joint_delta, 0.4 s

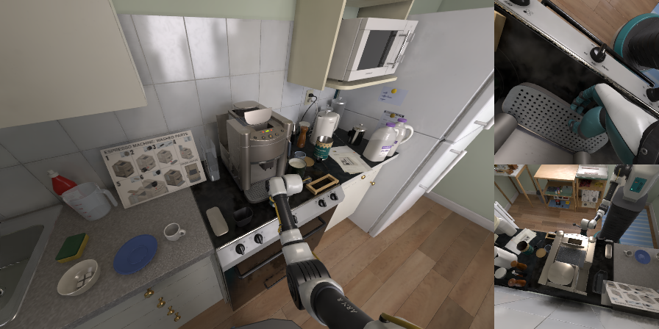R joints 30 3 77 8 -83 166, 633 -269 948, 86 20 -47, -46 -11 -88, 18, tips 15 31 124, 24 63 126, 6 63 125, -10 40 66, -21 39 59. Torso joints 457. Base. Camera 88 -37 1576, 78 -14 -60, -18 -98 -1

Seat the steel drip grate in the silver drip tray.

R492503512503496500499t500500500i499499499m500499500r500500500l500500500 B500500500
